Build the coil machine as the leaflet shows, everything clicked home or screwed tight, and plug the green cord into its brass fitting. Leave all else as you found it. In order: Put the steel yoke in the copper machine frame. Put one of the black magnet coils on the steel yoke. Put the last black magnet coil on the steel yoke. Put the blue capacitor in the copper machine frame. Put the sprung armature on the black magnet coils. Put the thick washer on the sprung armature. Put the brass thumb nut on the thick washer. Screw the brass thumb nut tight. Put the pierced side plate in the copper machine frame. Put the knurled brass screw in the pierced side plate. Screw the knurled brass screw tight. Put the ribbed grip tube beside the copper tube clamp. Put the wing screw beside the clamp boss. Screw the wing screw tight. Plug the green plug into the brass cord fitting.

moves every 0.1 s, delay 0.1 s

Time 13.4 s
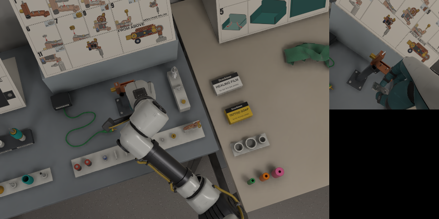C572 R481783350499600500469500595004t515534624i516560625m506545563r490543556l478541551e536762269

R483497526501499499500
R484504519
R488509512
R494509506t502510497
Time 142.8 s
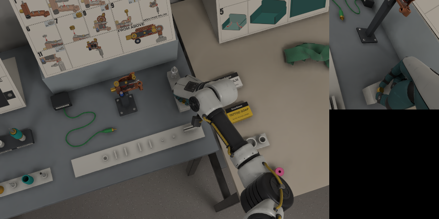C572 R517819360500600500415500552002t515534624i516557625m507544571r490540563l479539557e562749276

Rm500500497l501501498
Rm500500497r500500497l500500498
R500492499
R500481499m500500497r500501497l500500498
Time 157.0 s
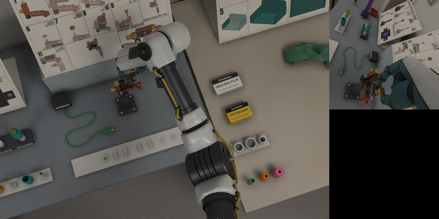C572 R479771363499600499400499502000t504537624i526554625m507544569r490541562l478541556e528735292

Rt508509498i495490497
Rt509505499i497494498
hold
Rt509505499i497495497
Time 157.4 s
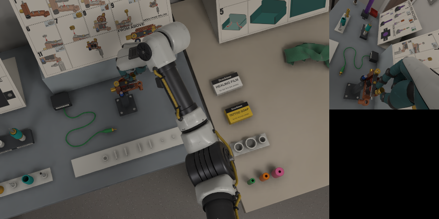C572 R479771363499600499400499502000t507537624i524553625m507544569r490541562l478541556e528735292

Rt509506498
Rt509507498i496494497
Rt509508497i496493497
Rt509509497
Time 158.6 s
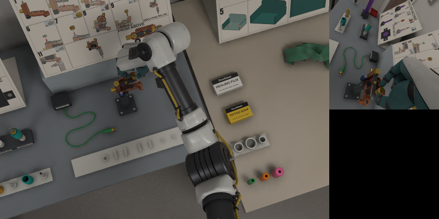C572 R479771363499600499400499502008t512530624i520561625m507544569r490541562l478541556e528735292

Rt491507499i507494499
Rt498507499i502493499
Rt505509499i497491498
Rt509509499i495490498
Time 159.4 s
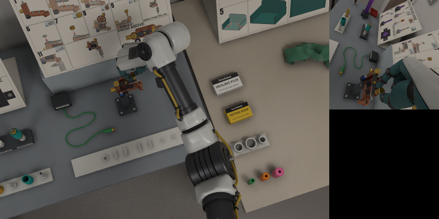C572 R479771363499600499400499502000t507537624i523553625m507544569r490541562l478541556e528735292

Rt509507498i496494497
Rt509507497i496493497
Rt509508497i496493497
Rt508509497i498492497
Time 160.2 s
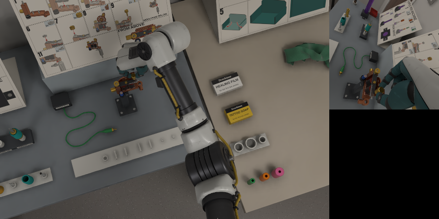C572 R479771363499600499400499502004t515532624i516558625m507544569r490541562l478541556e528735292

Rt498497500i502503500
Rt493500500i507500500
Rt489504500i510497500
Rt490506500i510495500
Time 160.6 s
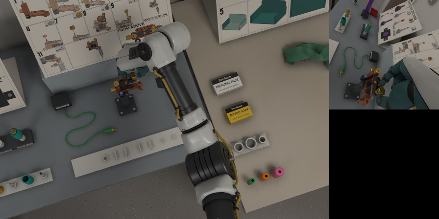C572 R479771363499600499400499502006t509531624i522560625m507544569r490541562l478541556e528735292

Rt495507499i504494499
Rt503508499i499492498
Rt508509498i495490497
Rt509506499
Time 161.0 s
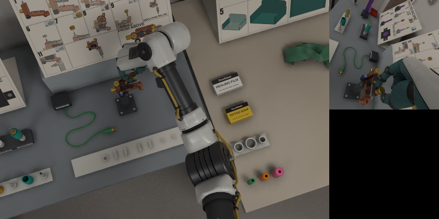C572 R479771363499600499400499502000t506538624i525553624m507544569r490541562l478541556e528735292

Ri496494499
Rt508505499
Ri497494498
Rt508507498i496493497
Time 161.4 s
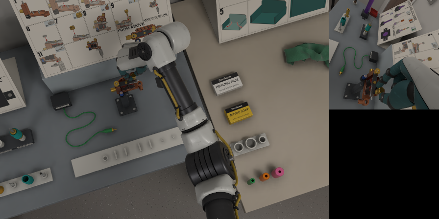C572 R479771363499600499400499502000t508536624i523554626m507544569r490541562l478541556e528735292

Rt508507497i496493496
Rt509508497i496493496
hold
Rt507510497
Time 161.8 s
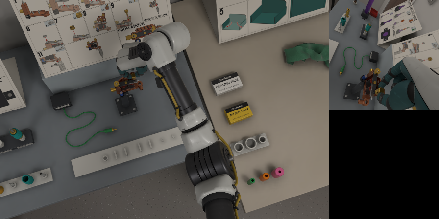C572 R479771363499600499400499502002t513534624i517556625m507544569r490541562l478541556e528735292

Rt503500500i499500500
Rt502498500i499503500
Rt502495500i499505500
Rt500496500i501503500
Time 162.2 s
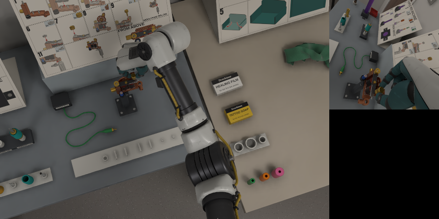C572 R479771363499600499400499502006t515532624i516560625m507544569r490541562l478541556e528735292

Rt495498500i505501500
Rt490503500i509498500
Rt488506500i510495500
Rt493507500i507494500
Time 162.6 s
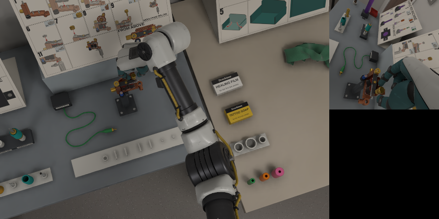C572 R479771363499600499400499502005t506532624i525559625m507544569r490541562l478541556e528735292

R500498498t500508499i501493499
Rt506509499i496491498
Rt508509498i494490497
Rt508505499i496494498
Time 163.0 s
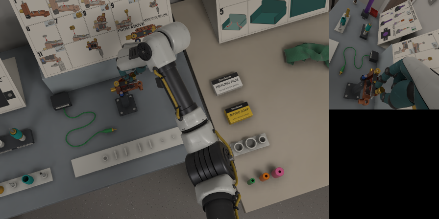C572 R479771363499600499400499502000t506538624i525553625m507544569r490541562l478541556e528735292

Rt508505499
Ri497494497
Rt509506498
Ri496494497
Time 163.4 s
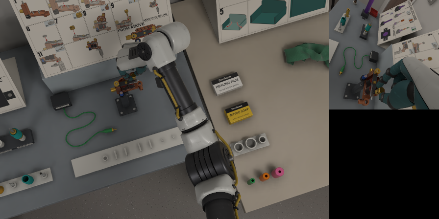C572 R479771363499600499400499502000t508536624i522554625m507544569r490541562l478541556e528735292

Rt509508497i496493497
Rt509509497
Ri498491497
hold
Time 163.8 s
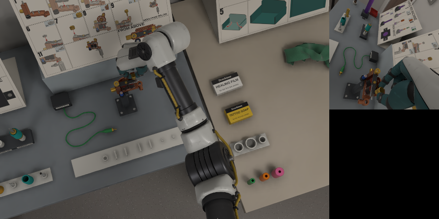C572 R479771363499600499400499502002t514534624i517557626m507544569r490541562l478541556e528735292

Rt502499500i499501500
Rt501496499i500504499
Rt500496499i499505499
Rt496497500i503503500
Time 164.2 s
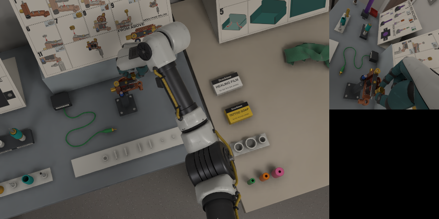C572 R479771363499600499400499502006t516531624i516560625m507544569r490541562l478541556e528735292

Rt491500500i507500500
Rt489504500i511496500
Rt490506500i509494500
Rt497507500i503493500
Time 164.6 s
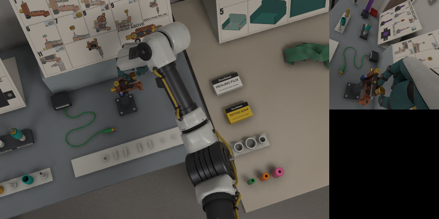C572 R479771363499600499400499502004t504533624i526558625m507544569r490541562l478541556e528735292

Rt504509499i497491498
Rt509510499i495490497
Rt509506500i496493498
Rt508505499i497494498
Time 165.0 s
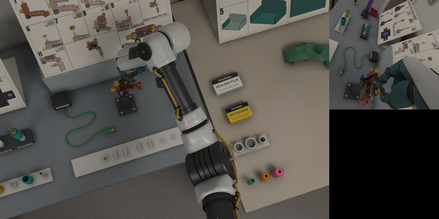C572 R479771363499600499400499502000t506538624i524553625m507544569r490541562l478541556e528735292

Rt508505499i497494498
Rt508506498i496494497
Rt509506498
Rt509507497i496493496
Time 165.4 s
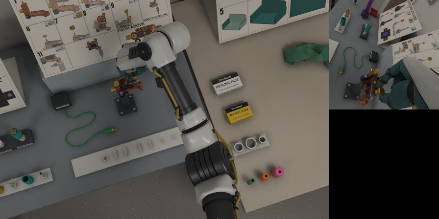C572 R479771363499600499400499502000t509536624i521555626m507544569r490541562l478541556e528735292

Rt509508497
Rt508509497i498492497
Rt507510497i499491497
Rt503500500i498501500
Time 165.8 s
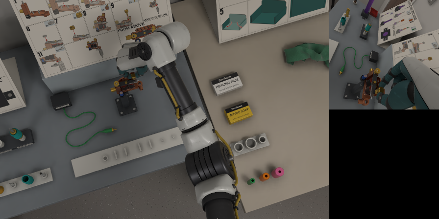C572 R479771363499600499400499502002t514534624i517557625m507544569r490541562l478541556e528735292

Rt502497500i498503500
Rt501495500i499505500
Rt499497500i501503500
Rt494499500i506501500
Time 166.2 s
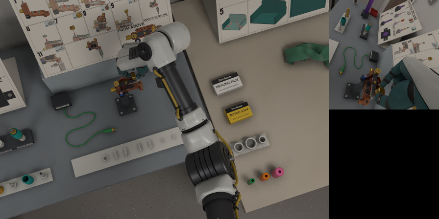C572 R479771363499600499400499502008t515530624i516561625m507544569r490541562l478541556e528735292

Rt489503500i510497500
Rt489506500i511495500
Rt494507499i506494499
Rt501508499i499492498
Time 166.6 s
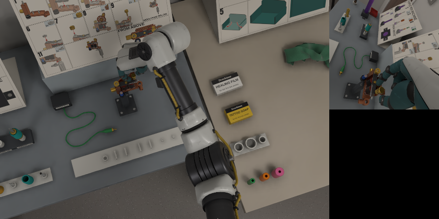C572 R479771363499600499400499502001t503534624i528557625m507544569r490541562l478541556e528735292

Rt507509498i495490497
Rt508509499i494490498
Rt508505500i496494499
hold
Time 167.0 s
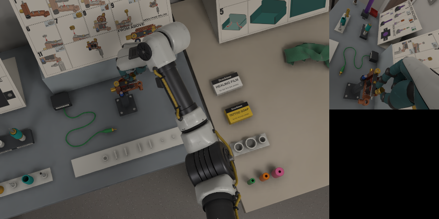C572 R479771363499600499400499502000t506538624i523553626m507544569r490541562l478541556e528735292

Rt509506498i498494497
Ri497494497
Rt509507497i496494496
Rt509508497i496493496
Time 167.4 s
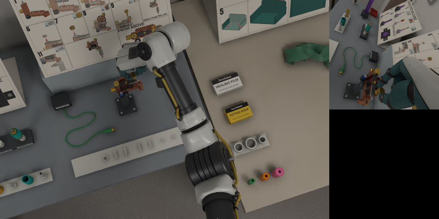C572 R479771363499600499400499502000t509535624i521555626m507544569r490541562l478541556e528735292

Rt509509497i497492496
Ri499491497
hold
Rt502498500i499502500
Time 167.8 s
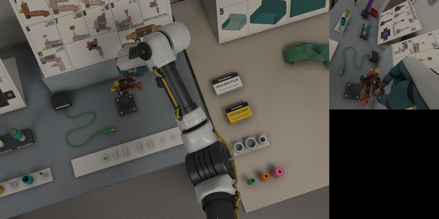C572 R479771363499600499400499502002t515534624i516557625m507544569r490541562l478541556e528735292

Rt501495500i499505500
Rt500495500i500504500
Rt496498500i504502500
Rt491502500i509499500
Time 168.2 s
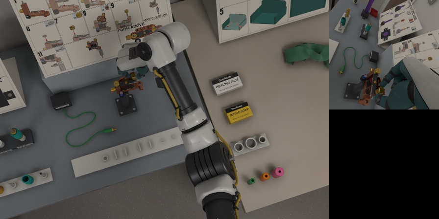C572 R479771363499600499400499502008t515529624i517561625m507544569r490541562l478541556e528735292

Rt488505500i510496500
Rt492507500i508494500
R500498498t498507499i502493499
Rt505509499i497491498
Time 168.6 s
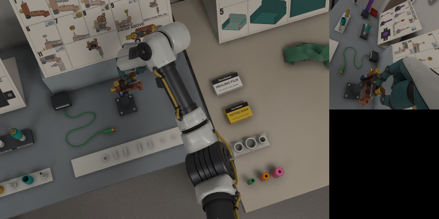C572 R479771363499600499400499502000t504536624i527555625m507544569r490541562l478541556e528735292

Rt508509498i494490497
Rt509505499i496494498
hold
Ri497494498
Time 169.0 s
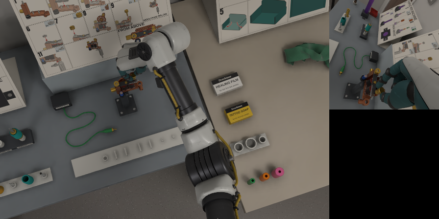C572 R479771363499600499400499502000t507537624i524553625m507544569r490541562l478541556e528735292

Rt508506498i496494497
Rt509507498
Rt509508497i496493496
Rt509509497
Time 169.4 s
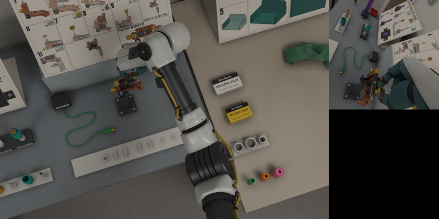C572 R479771363499600499400499502000t511535624i520556625m507544569r490541562l478541556e528735292

hold
Rt507510497i500491497
Rt503499500i499501500
Rt502496500i499504500
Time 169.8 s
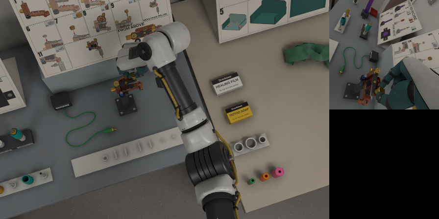C572 R479772363499600499400499502003t515533624i516557625m507544569r490541562l478541556e528735292

Rt501496500i499505500
Rt497497500i502503500
Rt492500500i507500500
Rt488504500i510496500
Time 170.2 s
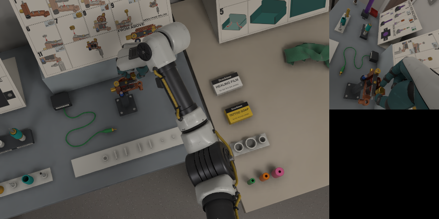C572 R479771363499600499400499502008t512530624i519561625m507544569r490541562l478541556e528735292

Rt490506500i510494500
Rt496507499i504494499
Rt503508499i498492498
Rt508510498i495490497
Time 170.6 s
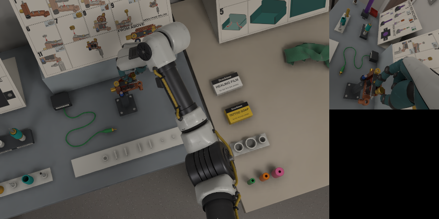C572 R479771363499600499400499502000t504537624i526554624m507544569r490541562l478541556e528735292

Rt509506499i495493498
hold
Rt508505499
Rt508506499i497494498
